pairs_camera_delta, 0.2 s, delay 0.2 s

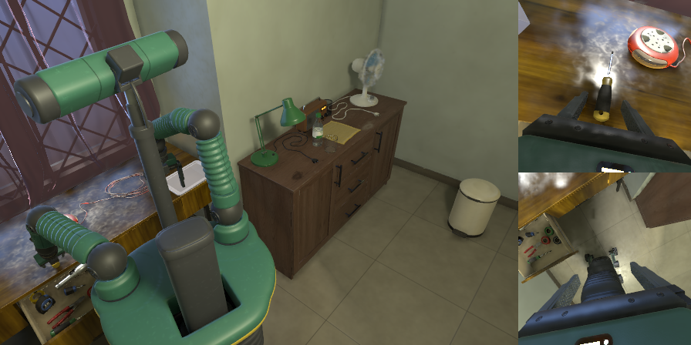R -362 66 1400, 7 80 59, 86 -35 38, 110. L -949 402 1618, -38 42 83, 69 -46 55, 73. Base. Camera 2002, -6 -80 -59

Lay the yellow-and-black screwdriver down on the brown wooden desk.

R: position x=+0 y=+0 z=+0 rotation rx=+0.0 ry=-0.1 rz=+0.1 | L: position x=+21 y=-36 z=-57 rotation rx=-0.2 ry=+0.1 rz=-0.2 grip=+18
